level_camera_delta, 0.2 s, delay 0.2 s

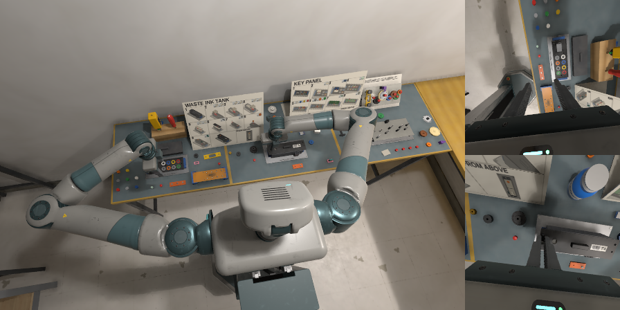R 199 1194 526, 0 100 0, 99 0 16, 8. L -332 1003 353, 0 100 0, -16 0 99, 60. Base. Camera 1265, -1 92 38, 100 1 0

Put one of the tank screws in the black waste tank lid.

R500501500500501500515 L500500500 B500500500
